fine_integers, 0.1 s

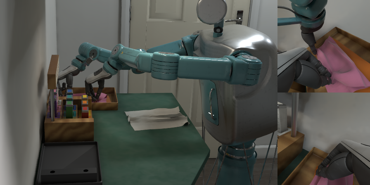R 770 -63 838, 3 39 -92, 100 -6 1, 0, tips 15 40 125, 16 53 126, 6 45 63. L 642 -61 837, 0 -13 -99, -100 5 0, 0, tips 14 -38 125, 20 -49 125, 5 -47 126. Base. Camera 802 1559 1416, -20 -93 -32, -98 20 4
76976,-6344,83817,-20696,-19537,-4285,0,1540,3982,12514,1630,5313,12607,636,4480,6281,64164,-6139,83666,21007,-22011,1419,0,1391,-3796,12515,2044,-4889,12515,502,-4687,12577,0,0,0

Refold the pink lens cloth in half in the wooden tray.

77103,-6187,83766,-20684,-19404,-4643,20,1560,5200,12110,1825,4143,12214,638,4470,6307,64324,-5952,83357,21172,-22190,1141,0,1773,-6051,11647,1933,-3353,11868,496,-3978,12184,14,-15,-1
